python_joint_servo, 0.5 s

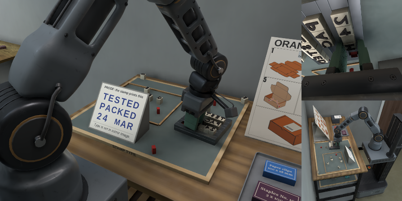R joints 20 34 107 12 41 -113, 481 -124 49, 1 14 -99, -100 10 0, 24. Torso joints 513. Base. Camera -141 -353 469, 75 45 -47, 52 -86 0
arm.servo_j([0.344, 0.601, 1.866, 0.206, 0.723, -1.974])
arm.gripper.move(0.024)
torso.move(0.513)
base.move(0.000, 0.000, 0.000)

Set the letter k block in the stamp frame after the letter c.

arm.servo_j([0.252, 0.543, 1.848, 0.092, 0.823, -1.668])
